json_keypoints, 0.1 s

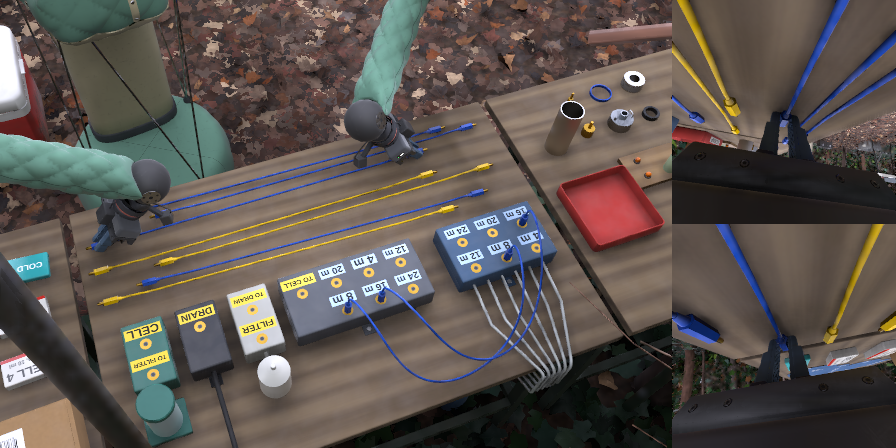R 665 -230 16, -9 -64 -76, 99 -14 0, 13. L 761 491 16, 9 64 -76, -99 13 0, 13. Camera 1548 -171 1305, -46 27 -85, 47 88 2
{"right": {"points": [675.5, -153.6, 107.2, 648.2, -228.1, 15.7, 681.0, -232.7, 15.6]}, "left": {"points": [751.1, 414.6, 107.2, 744.9, 493.7, 15.7, 777.6, 489.3, 15.6]}}

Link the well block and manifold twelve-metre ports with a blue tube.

{"right": {"points": [674.6, -153.2, 109.2, 653.4, -228.3, 17.5, 673.2, -231.1, 17.4]}, "left": {"points": [750.7, 414.9, 109.5, 750.7, 492.7, 17.6, 770.5, 490.0, 17.5]}}
